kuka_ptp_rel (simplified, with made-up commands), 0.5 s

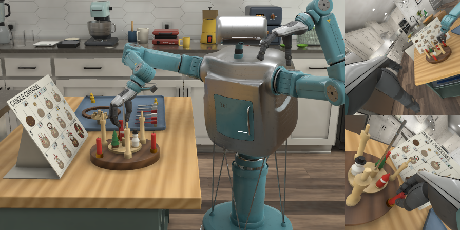R joints 126 44 -106 108 62 -79 87, 622 -223 94, 5 0 -100, 94 -34 5, 10, tips 15 34 124, 23 59 126, 6 58 125. L joints 113 60 -18 110 98 -114 27, 420 316 381, 23 -11 -97, -87 42 -26, 96, tips 15 12 123, 21 -106 124, 4 -106 125. Torso joints 144. Base. Camera 1701 994 626, -72 -63 -30, -66 75 0

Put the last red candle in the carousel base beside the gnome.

R: PTP_REL {A1 -0.81, A2 -0.02, A3 -0.24, A4 0.11, A5 -0.87, A6 0.38, A7 0.54}
R: GRIP(0.0)
